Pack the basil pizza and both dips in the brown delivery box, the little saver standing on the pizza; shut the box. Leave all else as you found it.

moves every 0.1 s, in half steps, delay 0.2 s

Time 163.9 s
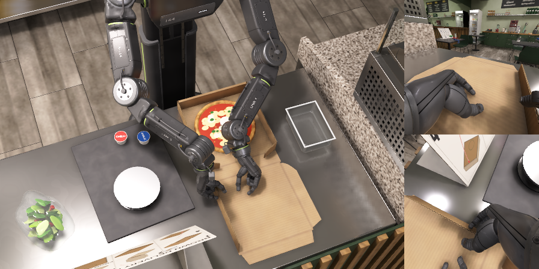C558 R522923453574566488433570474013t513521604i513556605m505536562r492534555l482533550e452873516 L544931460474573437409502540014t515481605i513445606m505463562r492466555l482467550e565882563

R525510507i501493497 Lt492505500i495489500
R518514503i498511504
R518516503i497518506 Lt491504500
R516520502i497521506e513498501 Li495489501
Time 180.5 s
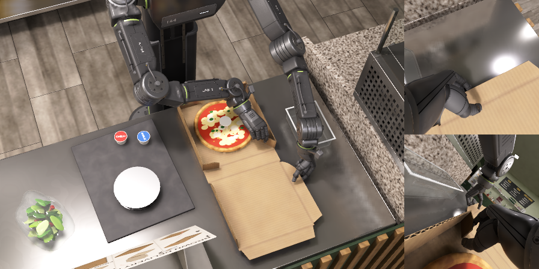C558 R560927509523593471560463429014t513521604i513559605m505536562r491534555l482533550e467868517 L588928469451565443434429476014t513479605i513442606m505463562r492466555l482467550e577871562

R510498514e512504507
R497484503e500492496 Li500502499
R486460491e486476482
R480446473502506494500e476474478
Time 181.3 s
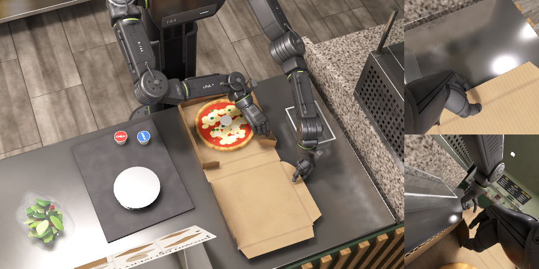C558 R560919508526593473554463425013t513521604i513557605m505536562r491534555l482533550e467865516 L588928469451565443434429476013t513479604i513443605m505463562r492466555l482467550e577871562

R495498447516536474500
R495500447516536474500 Li500501500
R494502444516536474500e501516509
R494502444516534474500e503512508
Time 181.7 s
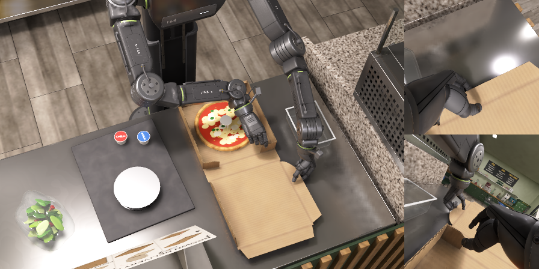C558 R559918498535591476531465412013t513521604i513558605m505536562r491534555l482533550e464868516 L588928469451565443434429476013t513479604i513443605m505463562r492466555l482467550e578871562

R495502447516534474500
R495500447516534474500
R495500447516536474500
R495500447516536474500
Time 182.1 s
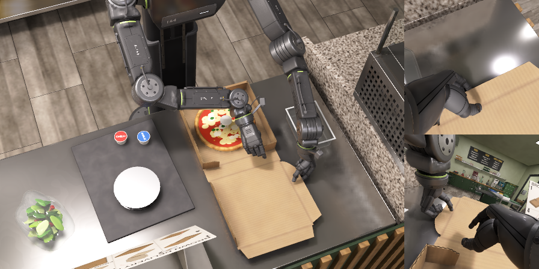C558 R559919488544587477506472404013t513521604i513558605m505536562r491534555l482533550e464871518 L588928469451565443434429476013t513479604i513442605m505463562r492466555l482467550e577871562

R495500447516534474500
R494502448516534474500
R494502448516534474500e522504510
R495514451514534473500e529504513
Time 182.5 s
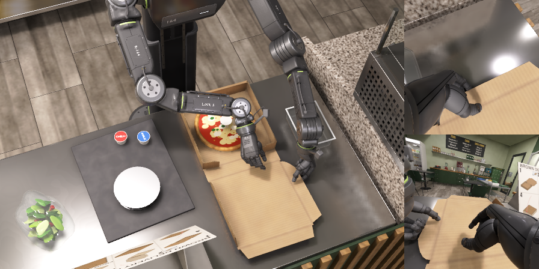C558 R559919478552582476482484403013t513521604i513558605m505536562r491534555l482533550e466873520 L588928469451565443434429476013t513479604i513442605m505463562r492466555l482467550e577871562

R494534453513532477500
R496554466511524483500 Li500501500
R496566481
R495564496
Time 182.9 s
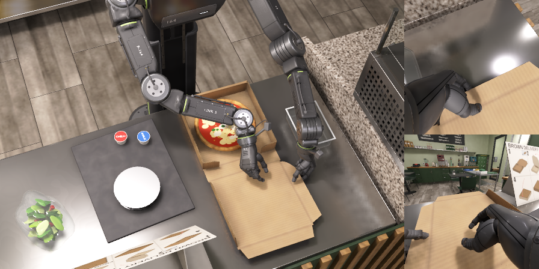C558 R559923468559576472461497408013t513521604i513558605m505536562r491534555l482533550e470875522 L588928469451565443434429476013t513479604i513442605m505463562r492466555l482467550e578871562

R495550502
R496536505 L494494504i500502500
R497526503500500500500 L492488503
Rt496499500 L492486503e510494502
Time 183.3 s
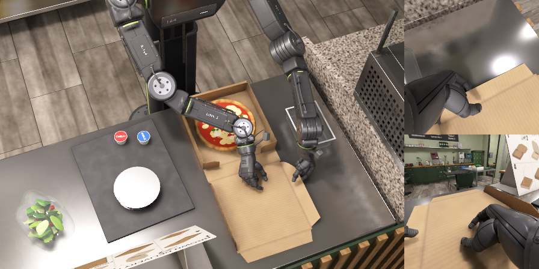C558 R559931467561574471458499409013t515522604i514557605m505536562r491534555l482533550e474878527 L588928469451565442434429477014t513479604i513441606m505463562r492466555l482467550e577871562

R497524501t497502500i498499500 L491484501i500507499
Rt497510498i499492498m500500499r500500498l500500499 L490482498i500510499
Rt498518495i500484495m500500497l501500498 L488482498i500513498
Rt499523492i501480493r500500497 L486482497i500515498
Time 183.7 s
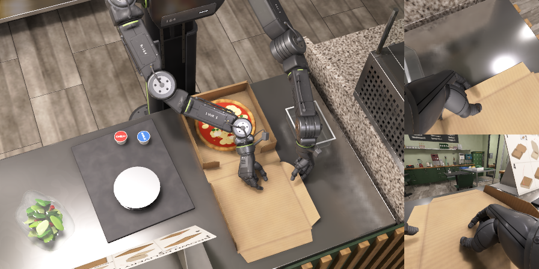C558 R558932467561573471458499409013t516521604i515557605m505536562r491534555l482533550e475878527 L586927469451565442433429477017t513479604i513434606m505463562r492466555l482467550e578870563

R500522506t498516494m500500497l501500498 L482482495i501517497
Rt499502499i500489497m500500497r500500498l501500498 L479482494i502520496
Rt498481506i497511504m500500504r500500502l500500502 L477484493i503522496
Ri497513505r500500502l500500501 L475486493i503524495
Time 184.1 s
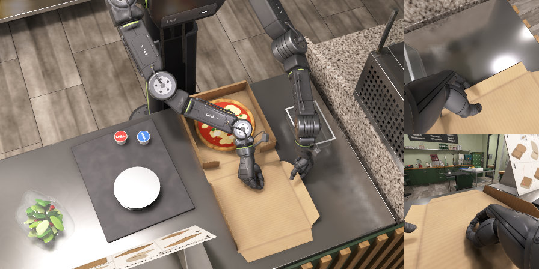C558 R558932466560574470457498410000t515540599i516548602m505536558r492534553l482533547e475878527 L585925469451566443433429476019t513479604i511432606m505463562r492466555l482467550e579870563

Rt497481505i496515504 L473488492i503526495
Rt495484503i495514503m500501501r500500502l500500502 L472492489i503527494
Rt494486502i494514503 L471496487i503526493
Rt494487502i495514503r500500501 L471500487i503524493
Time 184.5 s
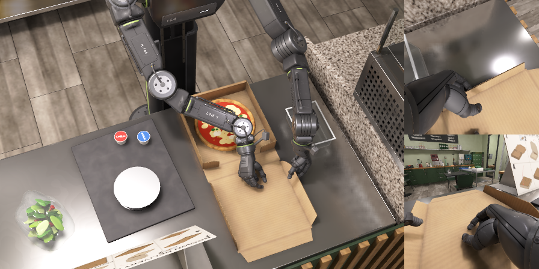C558 R559932467561574470457498410005t516527603i515553604m505536563r492534554l482533548e475878527 L583923469451566442433430476017t513479604i512436606m505463562r492466555l482467550e579870563

Rt493487501i494515502 L473502487i503521493
Rt493489501i494516502 L473504487
Rt492490500i493517501 L473506487
Ri494518501 L475508488
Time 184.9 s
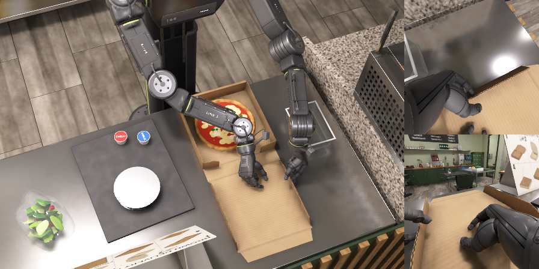C558 R559931467561573470457498410012t516521605i514553605m505537562r492534556l482533550e475878527 L580923467451566443433430476013t513479605i513443605m505463562r492466555l482467550e577870561

Rt492493500i494518501 L478514490i501510497
Rt491494500i493519501 L484518492i499497502
Ri493520501 L488520493i498490505
Rt490495500i493521500 L490522494i497484507
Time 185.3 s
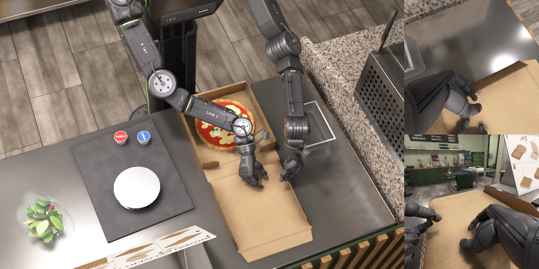C558 R559931467561573470458499409015t515518605i513553605m505537562r492534556l482533550e475878528 L576924466451565442433429477002t513479605i516464598m505463562r492466555l482467550e575870560

Rt490496500i493521500 L490524494i496480508
Ri493521500 L491526495i496475508
Ri493521500 L493526495i495470508
Rt489496500 L498524495i495468506
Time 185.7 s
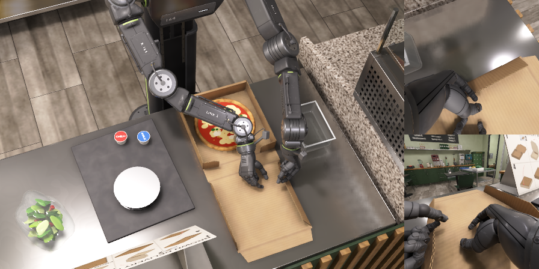C558 R559931468562573471458499409014t514519605i513555605m505537562r492534556l482533550e476878528 L574926465451565442433429477003t513479605i516464599m505463562r492466555l482467550e573870559

Ri493522500 Li495468505
Li496466504
Rt488497499i493522499 Li496465503
R495510496i493523499 L518498503i496465501
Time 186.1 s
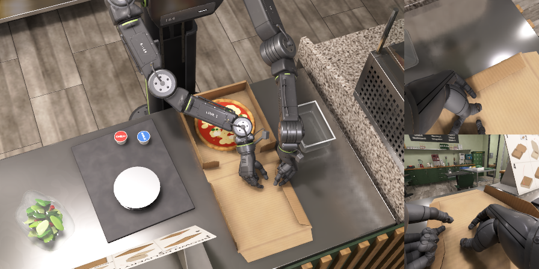C558 R559931468562573471458499409014t515519605i513555605m505537562r492534556l482533550e476878528 L572928465450565442434429477007t513479604i514454603m505463563r492466555l482467550e570870558

R495478496t487498498 L531476508i496464500
R496446494i493520499e477480472 L546452513i497464499
R503418499t491501499i498500500e475468465 L550434519
R502420507t505503501i502484501 L539430521i500487498
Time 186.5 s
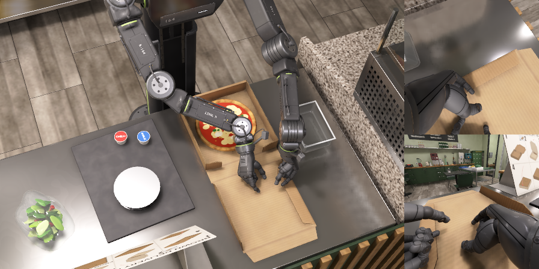C558 R558930467561574471457500410027t506517604i510576605m505537562r492534556l482533550e474878527 L574925465450565443434429477017t513479604i511435606m505463562r492466555l482467550e572870559

R496448509t510503501i503481500 L525440518i500497500
R496478505i502486499 L513456511i501504501
Rt505502500i501493499 L507464505i502520502e513478499
L505474504i502522501e511480498
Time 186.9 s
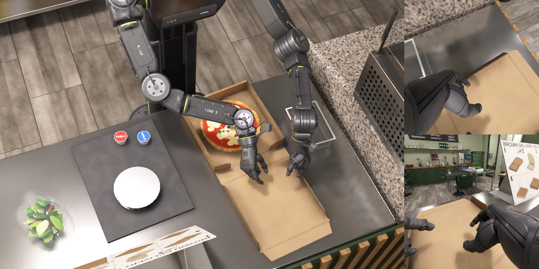C558 R559918467560574471457500410018t509519605i512562606m505537562r492534556l482533550e470874522 L581914467451565442433429476026t513479604i510418604m505463562r492466555l482467550e580869563

Li501518500
hold
hold
hold
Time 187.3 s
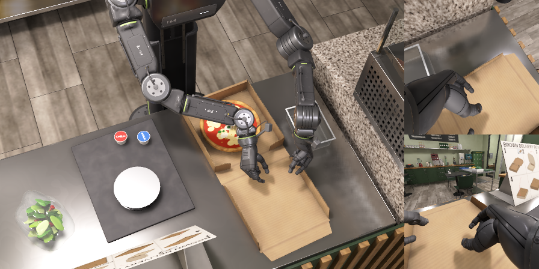C558 R559918467560575471458500409014t512521605i512558605m505537562r492534556l482533550e470873522 L582910467451565443433429476015t513479605i512440606m505463562r492466555l482467550e583866563

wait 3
L497500501
hold
L499500502
hold
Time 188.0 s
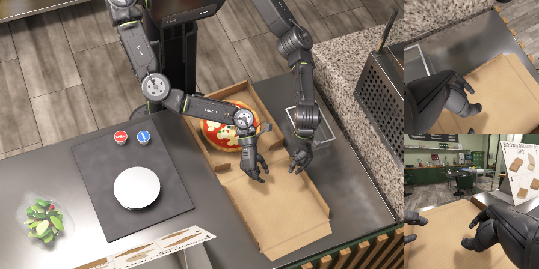C558 R559918467560575471458500409014t512521605i512558605m505537562r492534556l482533550e470873522 L582910467451565443434429476014t513479605i512442605m505463562r492466555l482467550e583866563

hold
hold
R530512511500492500500 L520502514500496500500e514492508
R559528520500484500500e561488525 L543506527500490500500e529492520
R562548522500482500500e572492536 L563508537500486500500
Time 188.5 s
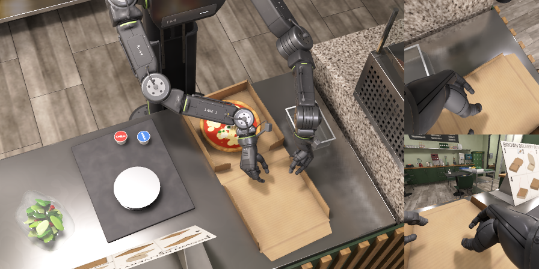C558 R559918467560574472458500409014t512521605i512558605m505537562r492534556l482533550e470873522 L583911467451565443434429476014t513479605i512442605m505463562r492466555l482467550e583866563

R545558517500488500500e565500542 L564512539500486500500
R520560510500494500500 L550524532500490500500
R504552506 L533536521500494500500
R496540500 L517546513
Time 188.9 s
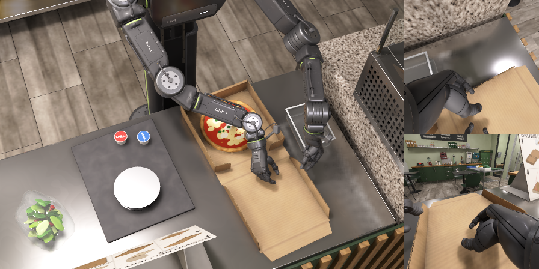C558 R569927470562575477466500406014t512521605i512558605m505537562r492534556l482533550e481873527 L593913473455565439436429471014t513479605i512442605m505463562r492466555l482467550e589865568

R495530502 L506550507
R495528502 L496542500
L488530491
Rt495499500i498500501 L483518487
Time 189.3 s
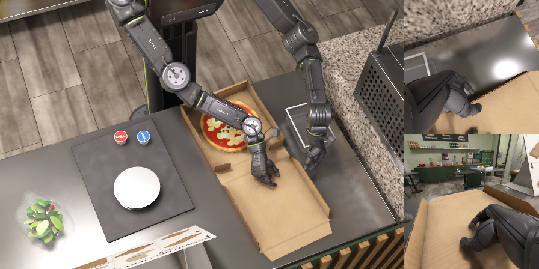C558 R570931470563574477467499406013t516521604i514558605m505537562r492534556l482533550e486874532 L596920475456565438436429470014t513479605i512442605m505463562r492466555l482467550e589868570

Rt494499500 L480508486
Rt493499500i497500501 L478502485
Rt492500500 L480500486
Rt491500500i496501501 L480502486
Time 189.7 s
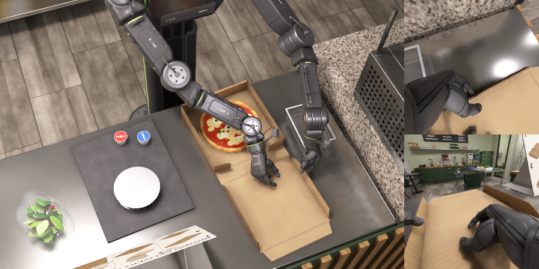C558 R569932470564574477467498406014t517521604i515557605m505537562r492534556l482533550e486874533 L593923474456565438436429470014t513479605i512442605m505463562r492466555l482467550e586869568

L476506484
Rt490500499 L476510484
Rt490500499i496501500 L478516485i500503500
Rt489500499i495501500 L480522486i500503499
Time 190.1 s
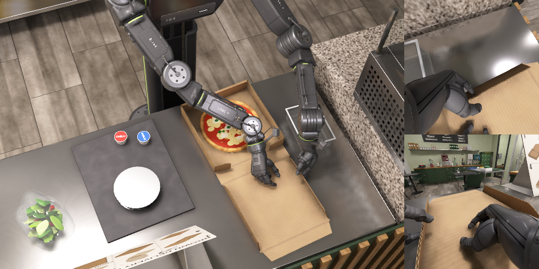C558 R569931470563574476467498406013t516521605i514557606m505537562r492534556l482533550e486874533 L590923472457565438436429470014t513479605i513441606m505463562r492466555l482467550e584869566

L482524487
Rt489500499i495501500 L483524487i500503499
Rt488500500 L483522487i500502500
L485522488
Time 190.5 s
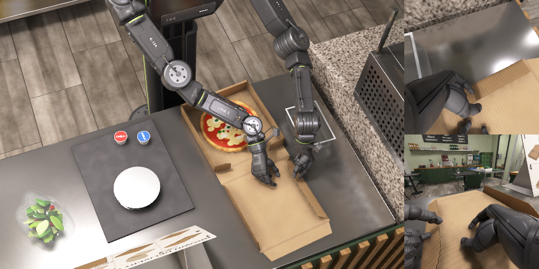C558 R570931470563574476467498406013t515521604i513558606m505537562r492534556l482533550e487874533 L587926471457566438436429470013t513479605i513443605m505463562r492466555l482467550e582870565

Rt488500499 L488520491
L492518493i499495502
Li499493502
Rt487499499 Li499492502
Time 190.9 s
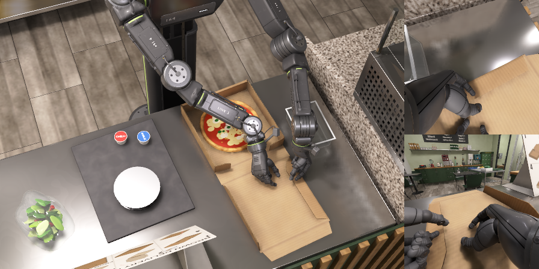C558 R570931470564573476467498406013t514522605i513558606m505537562r492534556l482533550e487874533 L585928470457565438436429470010t513479605i514449604m505463562r492466555l482467550e579871563

R496522500 L498504495i498490502
R496496500 L507484498i498489502
R494464500t487498499 L518460505i498488502
R494432500t487498498 L531438514i498488502
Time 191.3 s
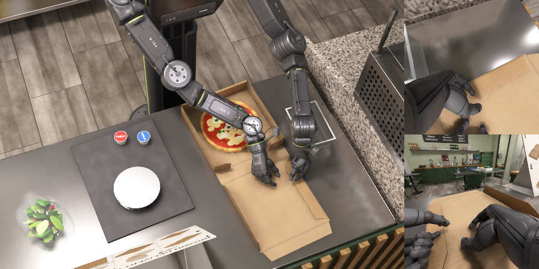C558 R570931470563574476467498406013t514522605i512558606m505537562r492534556l482533550e487874533 L585928470457565438436429470010t513479605i513448604m505463562r492466555l482467550e579871563

R496412505t496499499i499499499e465470457 L535424522i499489502e546474524
R495430507t508500501i501499499 L526430523i499495501
Rt511500501 L515446516i501504499
R497488503 L508462507500500500500i501507499
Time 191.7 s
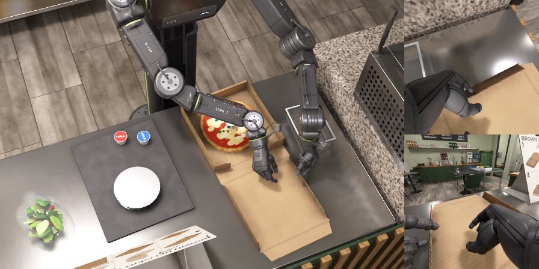C558 R570921470563575477466500406015t502520603i512558606m505537562r492534556l482533550e480872526 L591918471457565438436429470017t513479604i512435607m505463562r492466555l482467550e586869567

Rt504501500 L506470502e510478497
L502480501e507482498
L499488504e503490497
hold
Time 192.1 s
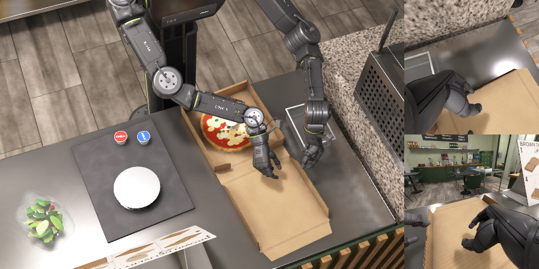C558 R570918470563575478467500406014t512521604i513558605m505537562r492534556l482533550e479870524 L593911473457565438436429470014t513479604i513441606m505463562r492466555l482467550e590865569

hold
hold
hold
Re504516512
Re503532520
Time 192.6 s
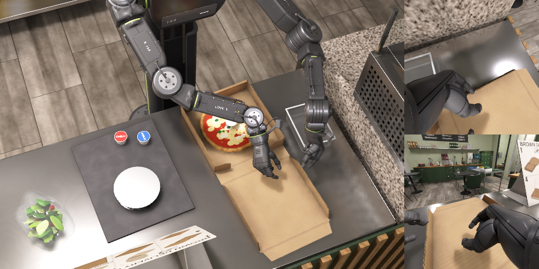C558 R570918470563575478467500406014t512521604i513558605m505537562r492534556l482533550e479870524 L593911473457565438436429470014t513479605i513442606m505463562r492466555l482467550e591864569

Re506542530
Re508542535
Re513540539
R490498505498502499500t501495500i500504500e504538534 L497492503499502497500
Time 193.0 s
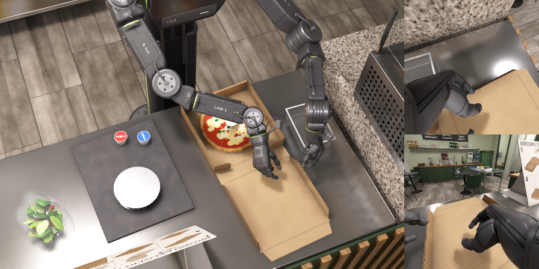C558 R570918470563575478467500406014t512521604i513558605m505537562r492534556l482533550e479874527 L593911473457565438436429470014t513479605i513442606m505463562r492466555l482467550e591864569

R460486515498510499500t501490500i500510500e469536508 L495472507494510487500e514488508
R430476527498516499500t500485500i500515500e434534488 L493450512491520477500e531476520
R407474537498520499500t500486500i500514500e418536484 L489436517487526472500e539464526
R401478541500522500500e419536493 L487432518488528470500e541460528
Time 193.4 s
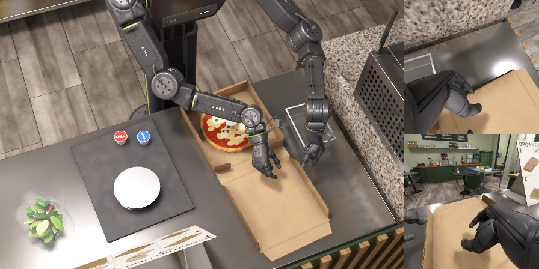C558 R568917471562575477465500406020t513517604i513562605m505537562r492534556l482533550e478882532 L593909473457566438434430472014t513479605i513442606m505463562r492466555l482467550e592864570

R402484544500522500500e431554523 L488436521488528470500e536464529
R406488545501520498500e460592588 L490442526488528470500
R403494542500520500500e485608640 L490450531488528470500
R395498539500522500500e498596658 L492454533486530469500
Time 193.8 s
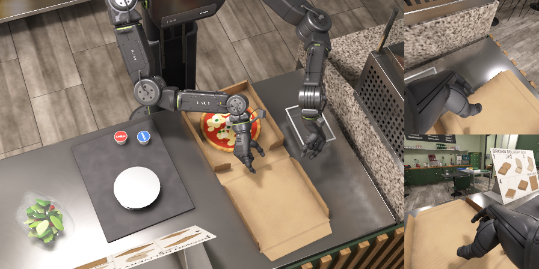C558 R551913477559574469454499411040t513504604i513575605m505537562r492534556l482533550e463889531 L591898476460569440419443489014t513479605i513442606m505463562r492466555l482467550e599857575

R391500538499524502500e500568646 L490460537486530469500
R391500540497524501500e496548629 L489466539486528469500
R395500539497524501500e491534612 L488472543488528470500
R397498540497524501500e487524600 L489478545488528470500
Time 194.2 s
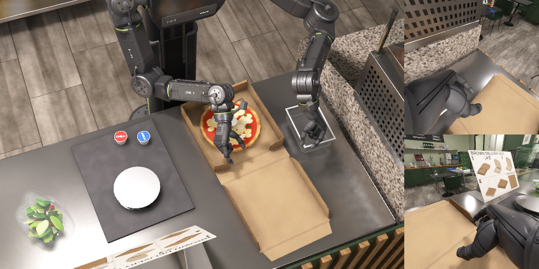C558 R534912484556574463444500417041t513503604i513576605m505537562r492534556l482533550e460906555 L591890482463572441409460508014t513479605i513442606m505463562r492466555l482467550e605854583

R399498541500522500500e484516592 L492482548488528470500
R401496541500522500500e482512585 L492486550488528470500
R401496541500522500500e478508579 L491488552489528468500
R401496541499522502500e474504574 L488488553486530469500
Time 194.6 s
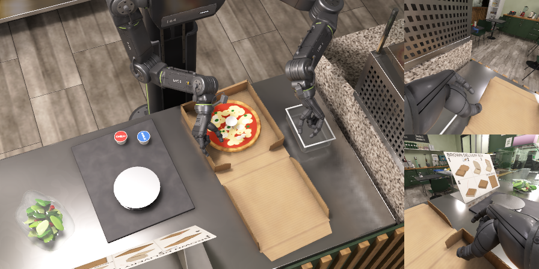C558 R515912491550574455433500426041t513503604i513576605m505537562r492534556l482533550e458911575 L589885489467574441406479526014t513479605i513442606m505463562r492466555l482467550e610852592

R401496541499522502500e469502570 L490488554486530469500e516502564
R401498541498520499500e464500566 L490490554486528469500e516500566
R401500541498520499500e459498562 L490490554488528470500
R401502539500520500500e451496556 L490490554488528470500
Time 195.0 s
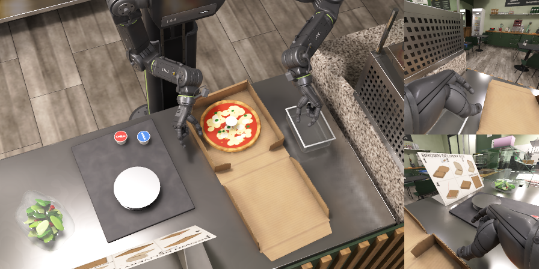C558 R497911498543575449424500435041t513503604i513576605m505537562r492534556l482533550e453913588 L588883499471575440410500544014t513479605i513442606m505463562r492466555l482467550e614852603

R401506539500520500500e441492553 L490490554488528470500
R401510539500518500500e435488552 L490490554486528469500
R401514539500516500500e440482561 L490490554486530469500
R401516539500516500500e450476569 L490490554486530469500
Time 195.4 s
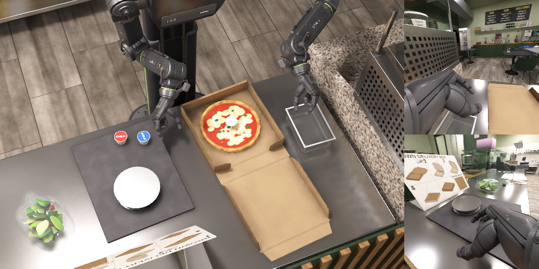C558 R480912505537575444417499444041t513503604i513576605m505537562r492534556l482533550e444912599 L587882508476575439421521557014t513479605i513442606m505463562r492466555l482467550e616850614

R403516540500516500500 L490490554489528468500
R411516537500516500500 L492490550490526470500
R439510524 L493494534493518480500
hold
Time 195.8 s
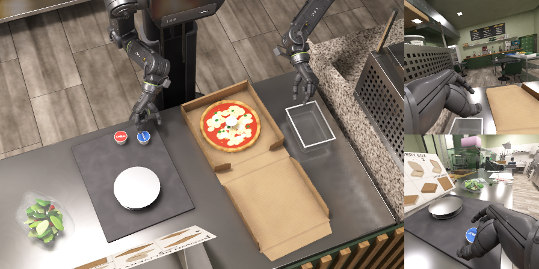C558 R462914511531575441412499453041t513503604i513576605m505537562r492534556l482533550e434908611 L586880518480575437438540567014t513479605i513442606m505463562r492466555l482467550e616847627

L496500505
hold
hold
hold
